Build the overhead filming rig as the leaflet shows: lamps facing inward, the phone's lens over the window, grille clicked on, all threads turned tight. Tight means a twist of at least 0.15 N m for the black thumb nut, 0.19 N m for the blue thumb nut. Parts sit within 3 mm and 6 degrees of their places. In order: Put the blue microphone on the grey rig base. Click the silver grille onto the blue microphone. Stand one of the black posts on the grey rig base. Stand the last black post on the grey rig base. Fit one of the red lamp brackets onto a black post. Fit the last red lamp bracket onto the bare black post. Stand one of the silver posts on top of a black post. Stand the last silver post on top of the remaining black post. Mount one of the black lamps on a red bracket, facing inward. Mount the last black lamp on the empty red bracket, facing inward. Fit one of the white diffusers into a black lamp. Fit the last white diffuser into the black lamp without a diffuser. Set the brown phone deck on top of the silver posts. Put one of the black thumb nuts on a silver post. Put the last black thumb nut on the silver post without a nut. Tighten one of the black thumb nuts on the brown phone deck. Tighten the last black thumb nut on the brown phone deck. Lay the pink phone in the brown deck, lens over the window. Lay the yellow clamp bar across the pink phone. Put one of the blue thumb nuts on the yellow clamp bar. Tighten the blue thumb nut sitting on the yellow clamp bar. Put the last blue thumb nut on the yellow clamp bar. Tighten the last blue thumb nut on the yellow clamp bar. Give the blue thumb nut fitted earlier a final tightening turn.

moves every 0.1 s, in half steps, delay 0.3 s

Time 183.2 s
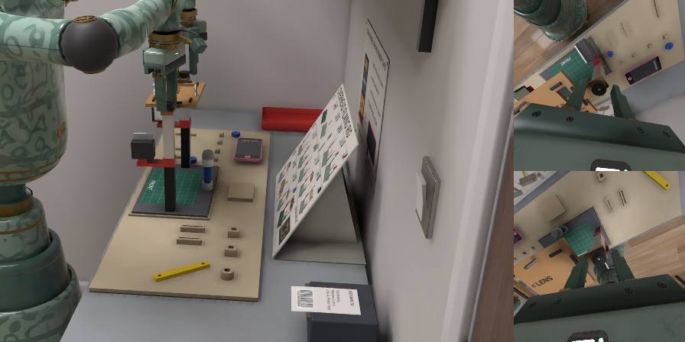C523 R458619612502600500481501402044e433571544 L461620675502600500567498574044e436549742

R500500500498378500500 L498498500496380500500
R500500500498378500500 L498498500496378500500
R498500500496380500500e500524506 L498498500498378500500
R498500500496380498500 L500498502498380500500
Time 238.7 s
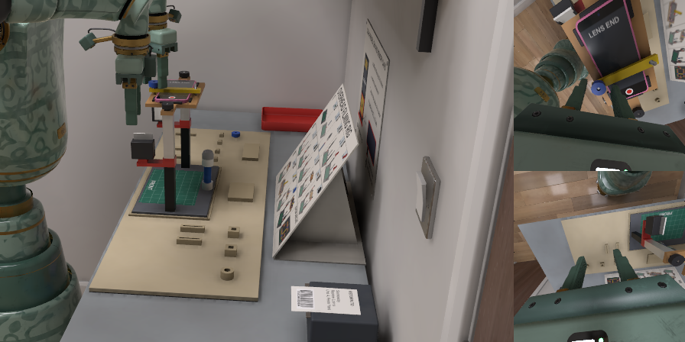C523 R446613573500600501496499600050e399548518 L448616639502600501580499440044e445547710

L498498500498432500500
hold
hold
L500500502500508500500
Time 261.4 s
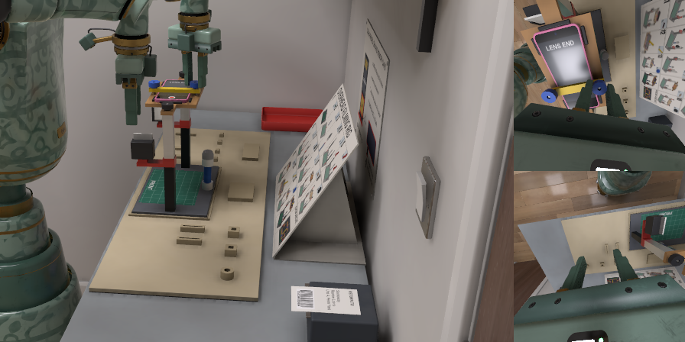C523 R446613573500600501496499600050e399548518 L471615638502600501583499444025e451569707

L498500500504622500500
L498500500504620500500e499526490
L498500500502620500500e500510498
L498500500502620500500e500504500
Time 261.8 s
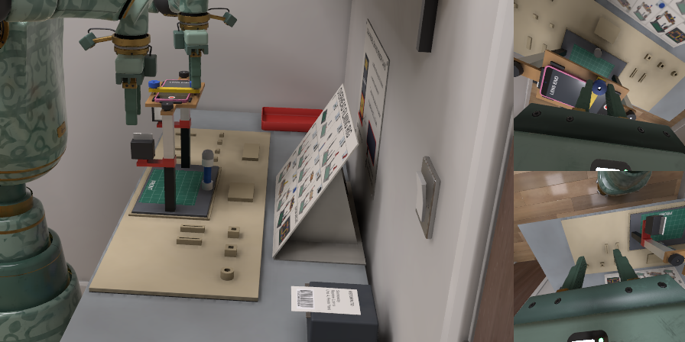C523 R446613573500600501496499600050e399547518 L471615638502600500508500400025e451578705

L500500500502622500500e500500500
L500500500504622502500e500502500
L498500500504620502500e500506496
L498500500502620500500
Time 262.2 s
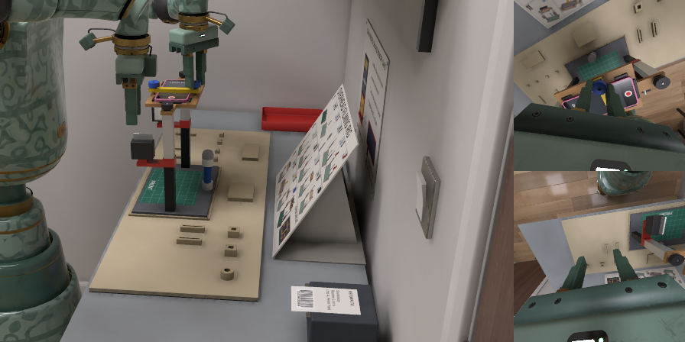C523 R446613573500600501496499600050e399547518 L471615638503600501428502431025e451581704

L498500500502622500500
L498500500504614502500
L498500500502572502500
L498500500500526500500
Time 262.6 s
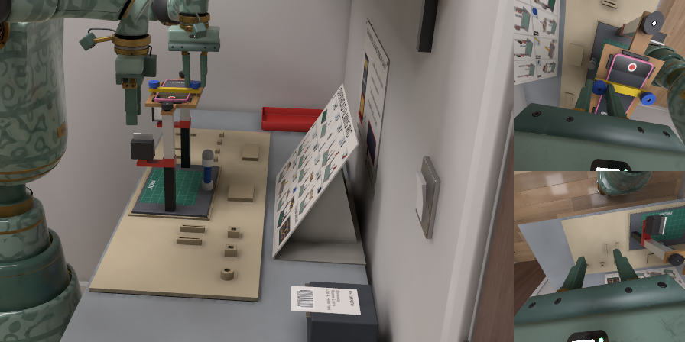C523 R446613573500600501496499600050e399548518 L471615638503600500401503513025e450584704

hold
hold
L500500500500500500519
hold
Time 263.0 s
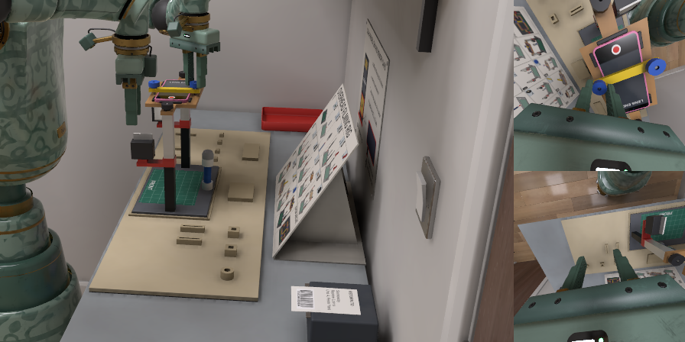C523 R446613573500600501496499600050e399548518 L471615638502600500422502563025e450588702

L498500500
hold
hold
hold
L500498500500492500500
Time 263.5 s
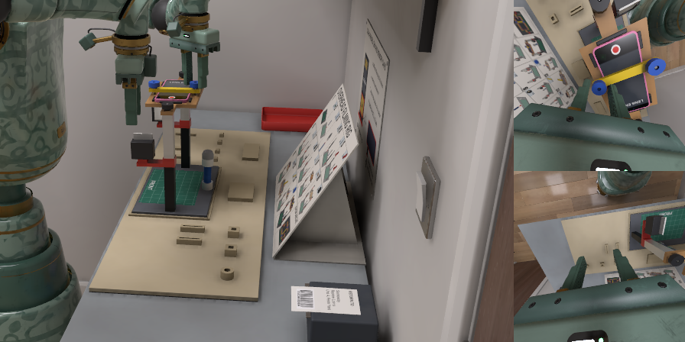C523 R446613573500600501496499600050e399548518 L471615638502600500422502563044e450588702

L500498500498450500500
L498500500498404500500
L498500502498384500500e503466518
L500498502496380500500
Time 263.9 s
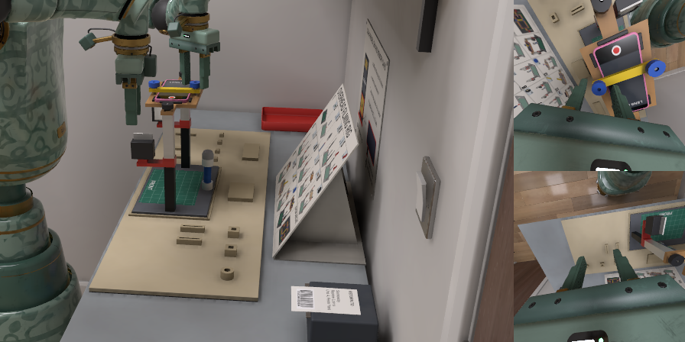C523 R446613573500600501496499600050e399548518 L471615638502600500418502558044e450588702

L498498500496380500500
L498498500496378498500
L498498500496378498500
L500498500496380500500
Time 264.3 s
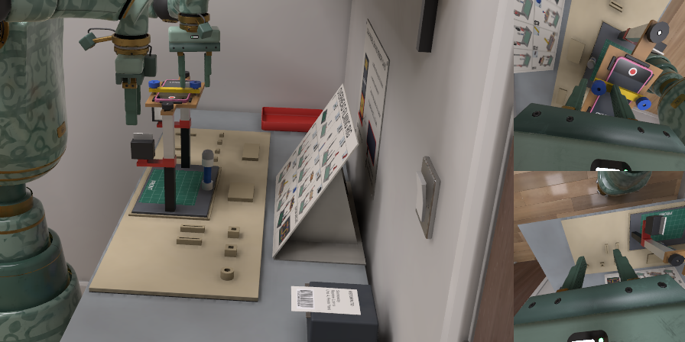C523 R446613573500600501496499600050e399547518 L471615638502600500403502477044e451581704

L500498500496380500500
L500498500496380500500
L498498500496380500500
L498498500498380500500
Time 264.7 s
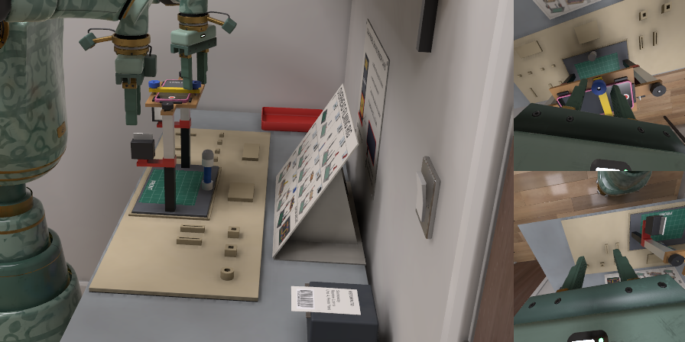C523 R446613573500600501496499600050e399547518 L471615638502600500458501409044e451571707

L498498500498380500500
L500498500496380500500
L500498500496380500500
L500498500496380500500
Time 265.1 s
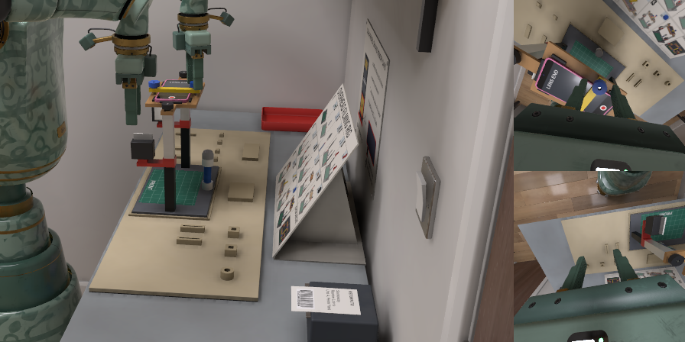C523 R446613573500600501496499600050e399547518 L471615638502600501544500410044e449561707

L498498500496378500500
L498498500498378500500
L500500500498380500500
L500498500496380500500
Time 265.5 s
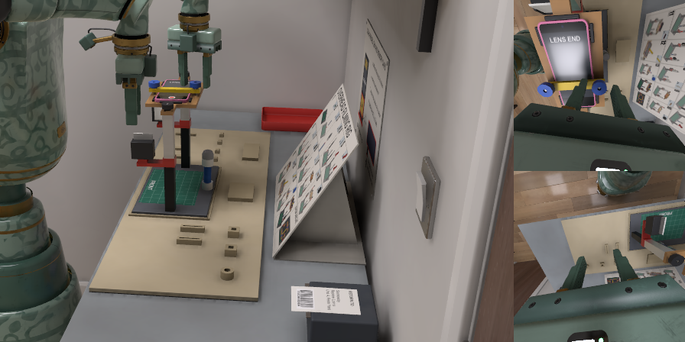C523 R446613573500600501496499600050e399547518 L471615638502600500598498478044e447552706

L498498502496380500500
L498498502496380500500e485470487
L500498502496380500500e492484492
L500498500498380500500e498496496
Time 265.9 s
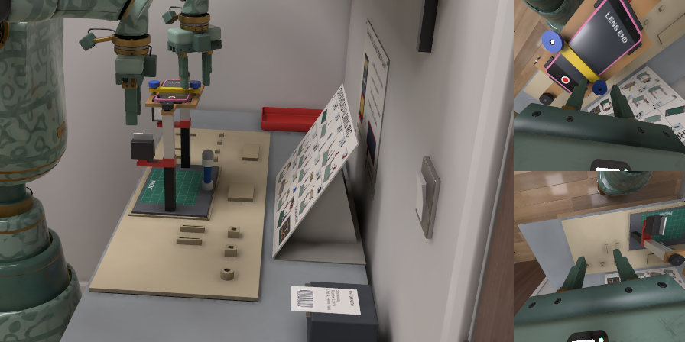C523 R446613573500600501496499600050e399547518 L471615638502600500578498563044e444543703

L500500500498380500500e502504500
L498500500496380500500e500500502
L498500502496378498500e500500504
L498498502496378498500
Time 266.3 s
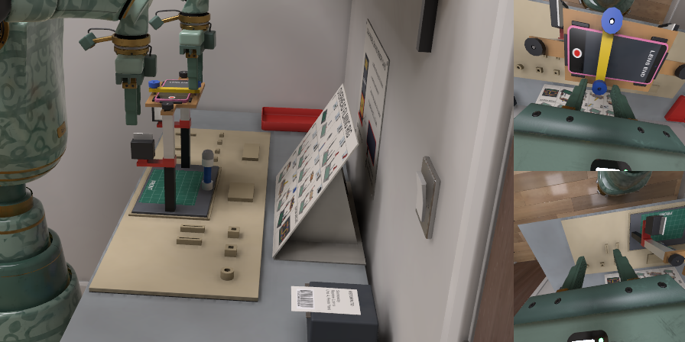C523 R446613573500600501496499600050e399547518 L471615638502600501501499600044e442539701

L498498500496380500500e483472485
L500498500496388500476
L500498500498428500500
hold
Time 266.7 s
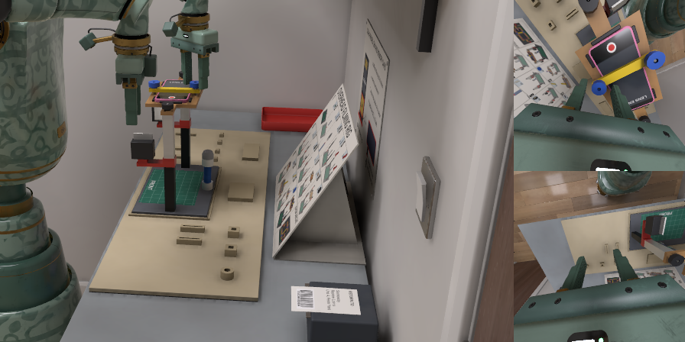C523 R446613573500600501496499600050e399547518 L471615638503600500422502563044e441538701

L500498500500496500500
L498498500500508500500
L498498500502550500492
L498498500502596500500
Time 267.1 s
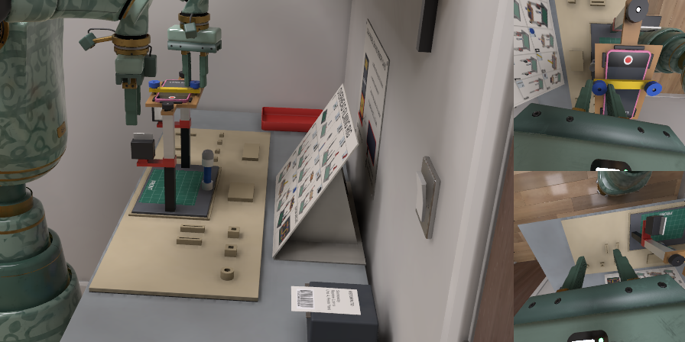C523 R446613573500600501496499600050e399547518 L471615638502600500403502525025e438533698

L500498502504618502500
L500500500504620502500
L500500500504620500500
L498500500502620500500
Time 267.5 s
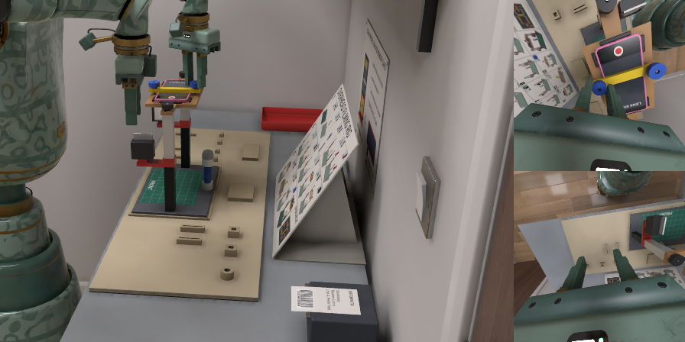C523 R446613573500600501496499600050e399547518 L471615638503600500425502566025e440537701

L498500500502620502500
L498500500504620502500
L498500500502622500500
L498500500502622500500
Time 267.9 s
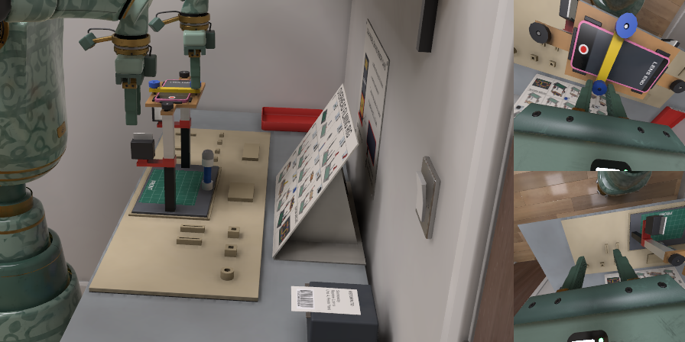C523 R446613573500600501496499600050e399547518 L471615638502600500504499600025e445546705

L498500500502620500500
L498500500502620500500
L498500498504620500500
L498500498504620500500
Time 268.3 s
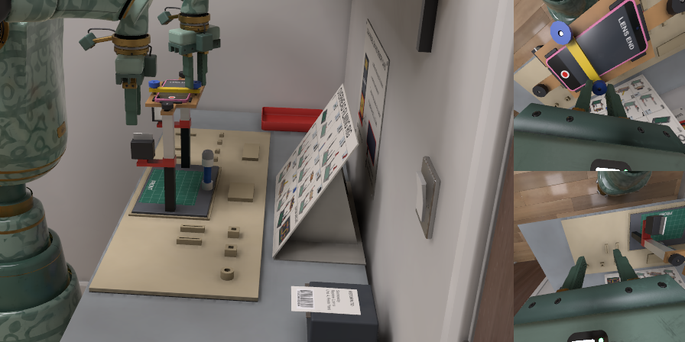C523 R446613573500600501496499600050e399547518 L471615638502600501580498559025e448556707

L498500500504622500500
L496500500502622500500
L496500500502620502500
L498500500504620502500e501548490
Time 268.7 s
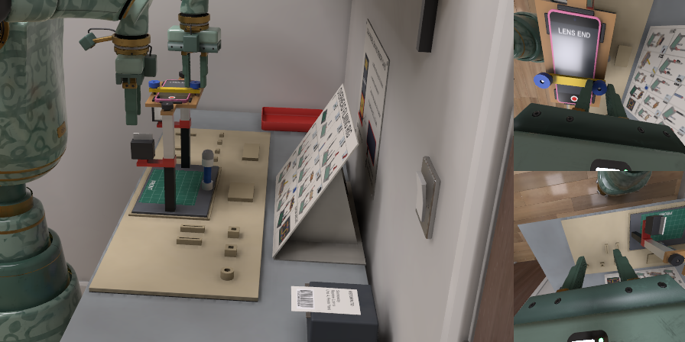C523 R446613573500600501496499600050e399547518 L471615638502600501597498475025e450565707

L498500500504620500500
L498500500504622500500
L498500500502622500500
L498500500502620500500e500524494
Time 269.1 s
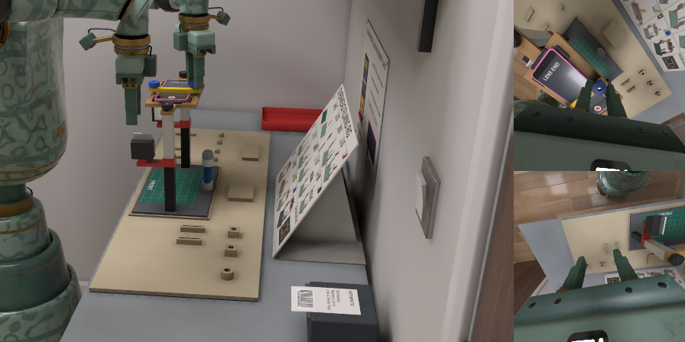C523 R446613573500600501496499600050e399547518 L471615638502600501541500409025e451574706

L498500500502620500500e500506498
L498500500502622500500e500502500
L498500500502622500500e500500500
L498500500502620500500e500504502
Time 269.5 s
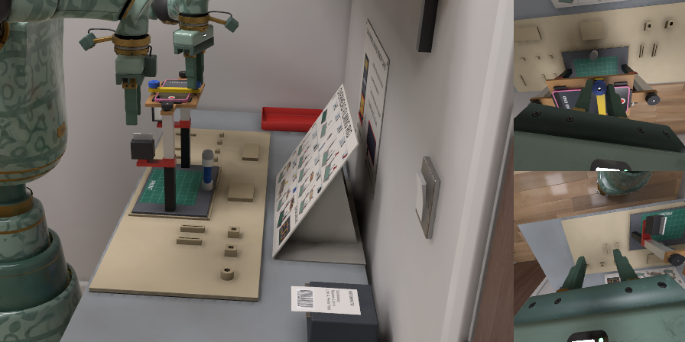C523 R446613573500600501496499600050e399548518 L471615638502600501455502411025e451582704

L498500500502620502500e500508498
L498500500504622502500
L498498500504622500500
L498498500502612500500
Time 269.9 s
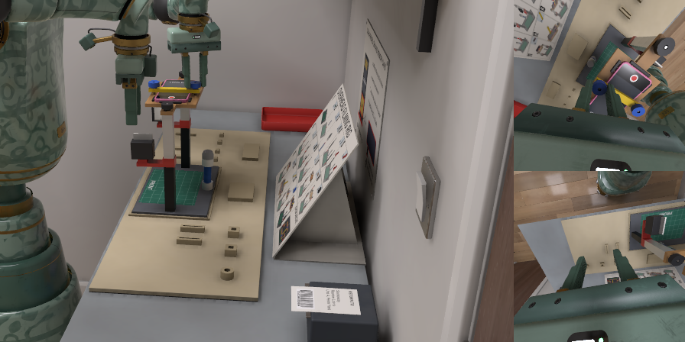C523 R446613573500600501496499600050e399547518 L471615638503600500402503480025e451582704

L498500500502570502500
L500500500500526502500
hold
L498498500500500500500
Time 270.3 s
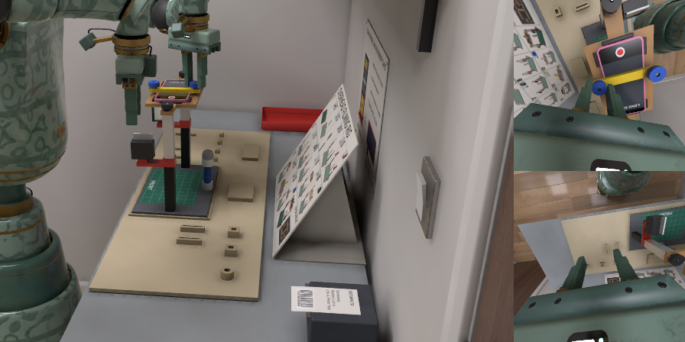C523 R446613573500600501496499600050e399548518 L471615638503600500419502559025e450587702

L498498500500500500519
hold
hold
hold
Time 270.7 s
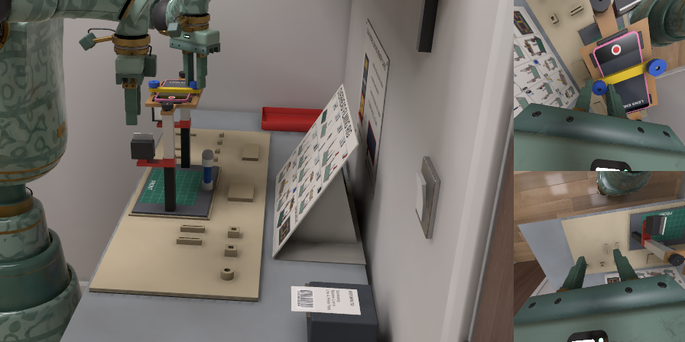C523 R446613573500600501496499600050e399548518 L471615638502600500422502563026e450588702

L498500500500492500500
L498500500500450500500
L498500500498406500500e505474512
L500498502496384498500
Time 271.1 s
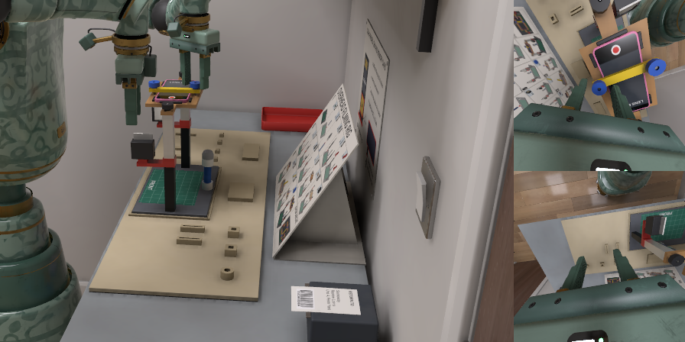C523 R446613573500600501496499600050e399548518 L471615638502600500422501562044e450588702

L500498502496380498500
L498498500496378500500
L498498500496378500500e501460510
L498498500496380500500
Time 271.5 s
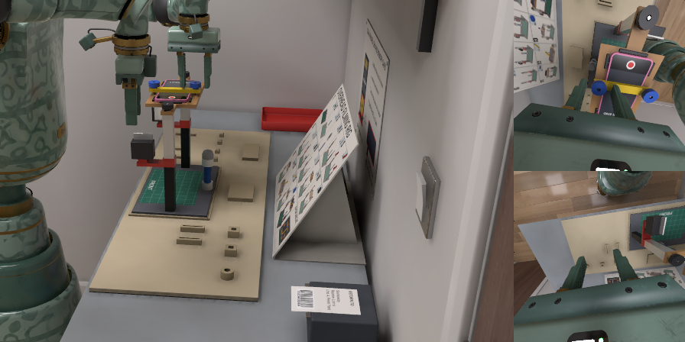C523 R446613573500600501496499600050e399548518 L471615638503600500400503499044e451583704

L498500500496380500500
L500500500496380500500
L500498500498380500500
L500498500498380500500
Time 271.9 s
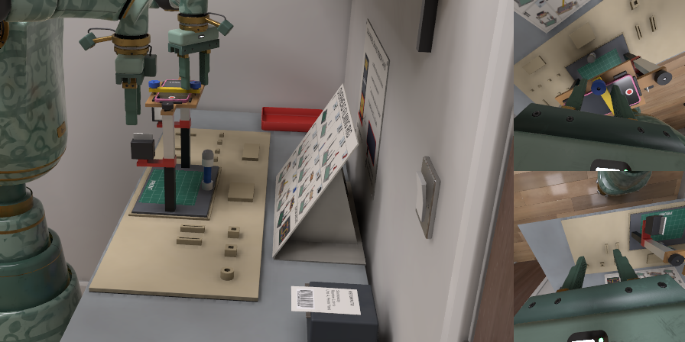C523 R446613573500600501496499600050e399547518 L470615638502600500438502421044e451574706

L498498500496380500500
L498498500496378500500
L498498500496378500500
L500498500498380500500
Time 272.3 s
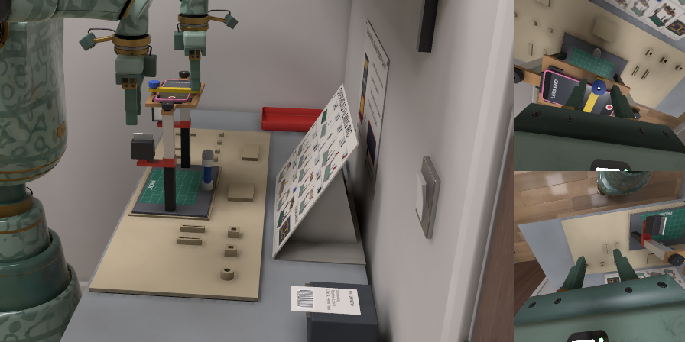C523 R446613573500600501496499600050e399547518 L471616638502600501523500403044e450564707

L500498500498380500500
L500498500496380500500
L498498500496380500500
L498498500498380500500
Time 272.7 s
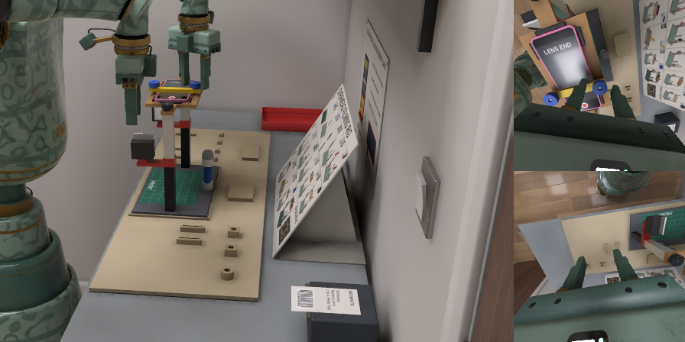C523 R446613573500600501496499600050e399547518 L471615638502600501590498457044e448555707

L500498500498380500500
L500498500496380500500
L500498502496380500500
L498498502496380500500e490480493
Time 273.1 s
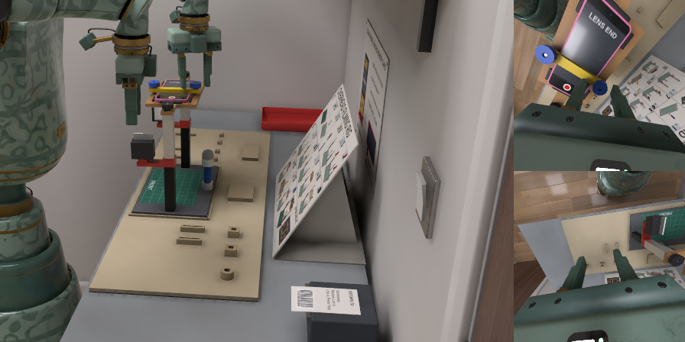C523 R446613573500600501496499600050e399547518 L471615638502600501590498543044e445546704

L498498502498380500500e496494500
L500500502498378500500e500500500
L500498500496378498500e502502502
L498500500496380498500e498496500
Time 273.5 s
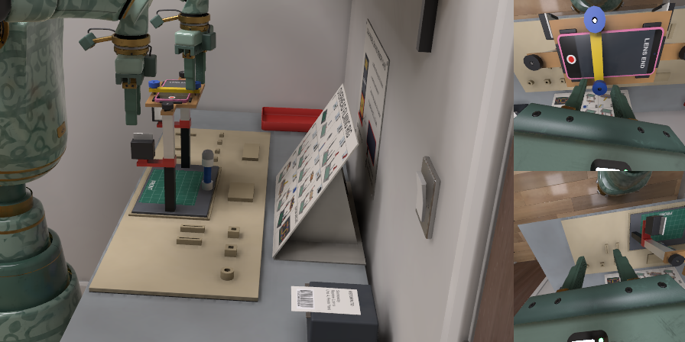C523 R446613573500600501496499600050e399547518 L471615638502600500523499597044e442539702

L498500502496380500500e494490496
L500498500496380500500
L500498500496386500460
L498498500498428500460
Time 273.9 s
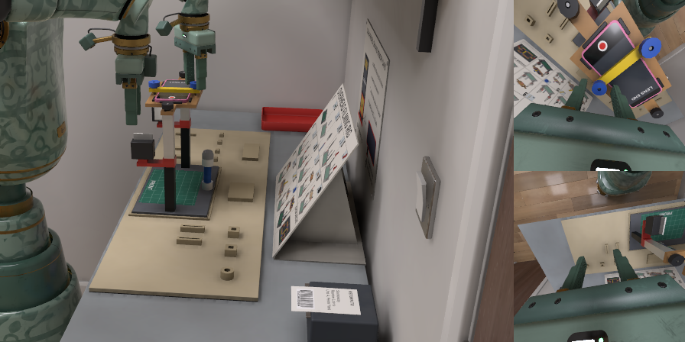C523 R446613573500600501496499600050e399547518 L471615638503600500438501579044e442539702

L498498500500474500464
hold
L500498500500508500500
L498498500502548500500
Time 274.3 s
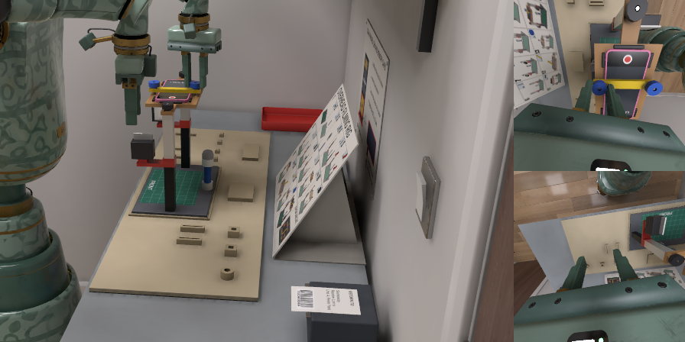C523 R446613573500600501496499600050e399548518 L471615638503600500403502525025e438534698

L498498500502592500500
L498498502502612502500
L500500502504616502500
L500500500504616500500
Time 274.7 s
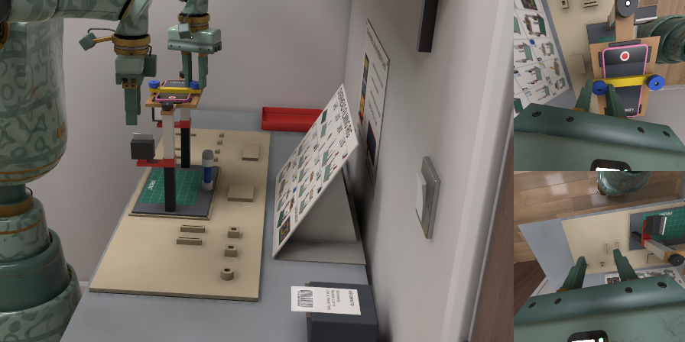C523 R446613573500600501496499600050e399548518 L471615638503600501412502547025e439535699

L498498500502616500500
L498500500502616500500
L498500500504616500500
L498500500504616500500
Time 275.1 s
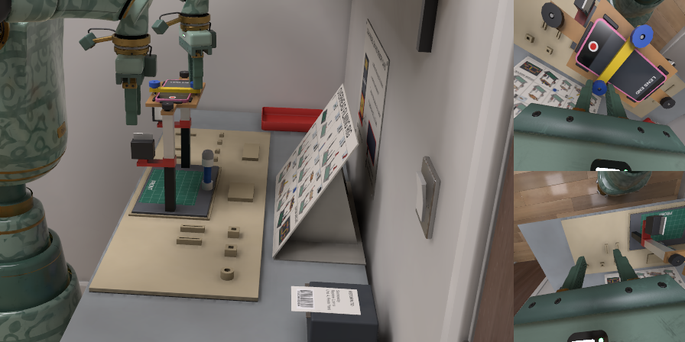C523 R446613573500600501496499600050e399548518 L471615638503600500477500597025e444544704

L498500500504616500500
L498500500502616502500
L498500500502616502500
L498500498502616500500
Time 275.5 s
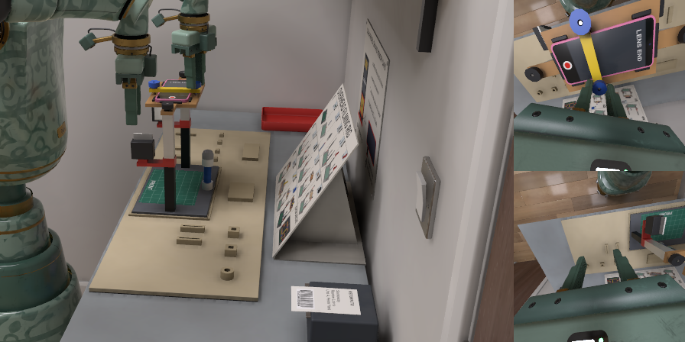C523 R446613573500600501496499600050e399548518 L471615638503600501559498581025e447553707

L498500498502616500500
L498500500502616500500
L498500500504616500500
L498500500504616500500
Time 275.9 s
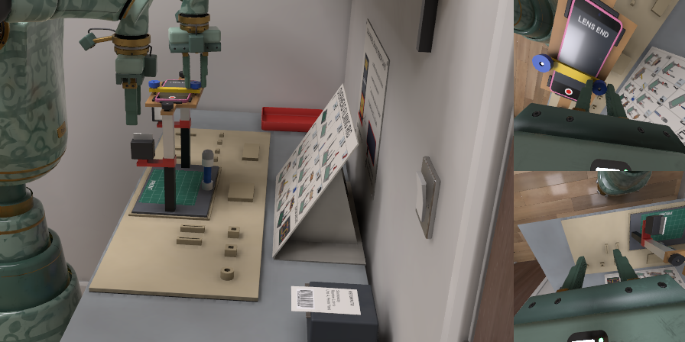C523 R446613573500600501496499600050e399548518 L471615638502600500600498508025e450562708

L498500500504616502500e502546494
L498500500502616502500
L498498500502616500500
L496498500502616500500
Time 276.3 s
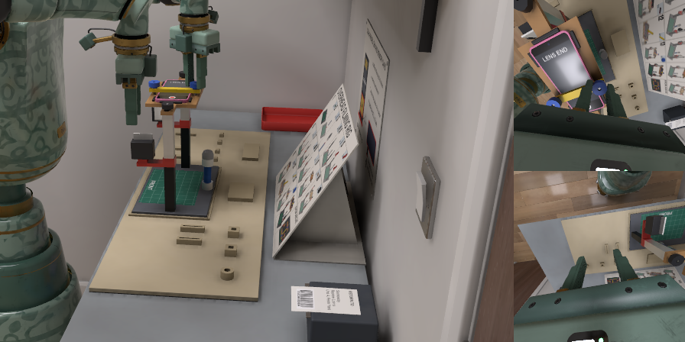C523 R446613573500600501496499600050e399548518 L471615638502600501571499430025e451570707

L496500500504616500500
L498500500504616500500e499520490
L500500500502616500500e500506498
L500500500502616500500e500500502
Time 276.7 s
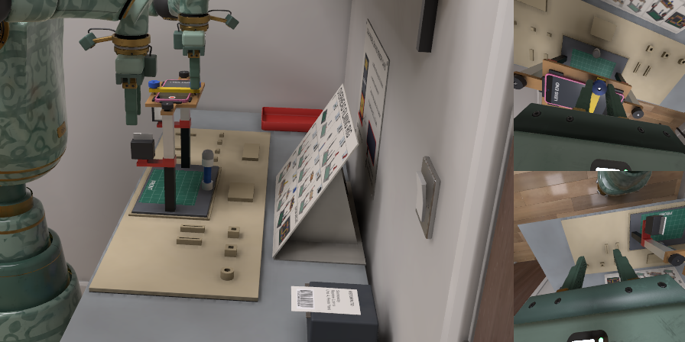C523 R446613573500600501496499600050e399547518 L471615638502600500493501400025e451579705

L498500500502616500500e500504500
L498498500502616500500e500502502
L498498500502616500500e500506498
L498500500504618500500
